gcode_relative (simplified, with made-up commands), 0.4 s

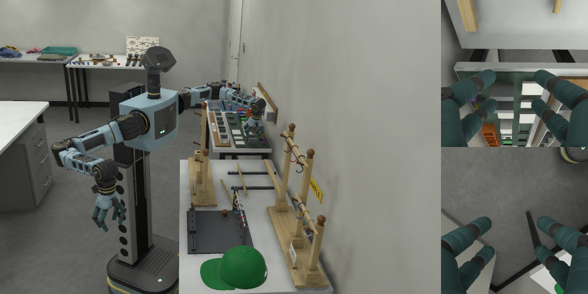R 221 -566 197, 1 -1 -100, 24 97 -1, 46, tips 19 -31 131, 19 31 131, -19 31 131, -19 -31 131. L 394 521 200, -17 30 -94, -87 -50 0, 39, tips 19 28 130, 19 -27 131, -19 -27 131, -19 28 131. Base. Camera 1042 -1471 1060, -36 84 -42, 91 41 5

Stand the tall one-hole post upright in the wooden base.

T1 G91 G1 X0.4 Y0.0 Z-0.1 A0.0 B0.0 C0.0 S46.3
T2 G91 G1 X65.2 Y-35.3 Z-43.4 A0.0 B0.0 C0.0 S38.6
